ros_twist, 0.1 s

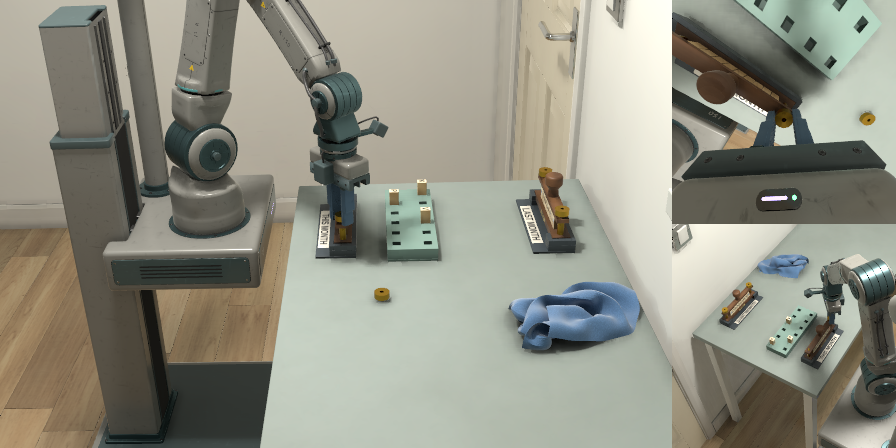R 336 -183 856, 0 0 -100, 65 -76 0, 23. Camera 405 -1619 1594, -5 88 -47, 100 3 -4

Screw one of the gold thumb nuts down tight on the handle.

twist: {linear: {x: -0.003, y: -0.003, z: 0.000}, angular: {x: -0.02, y: 0.02, z: -0.28}}
gripper: {position: 0.000}
